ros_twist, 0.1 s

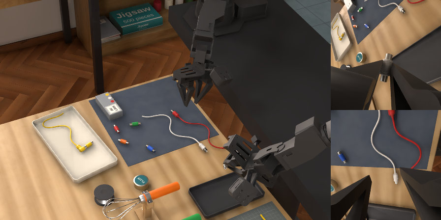R 328 -67 866, 19 18 -97, -94 -26 -23, 36. L 357 205 900, 26 -66 -71, -59 48 -65, 10. Camera 855 951 1876, -30 -68 -67, -93 38 3

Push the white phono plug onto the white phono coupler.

right_twist: {linear: {x: -0.001, y: 0.012, z: -0.013}, angular: {x: 0.16, y: 0.18, z: -0.60}}
right_gripper: {position: 0.036}
left_twist: {linear: {x: 0.000, y: 0.000, z: 0.000}, angular: {x: 0.00, y: 0.00, z: 0.00}}
left_gripper: {position: 0.006}
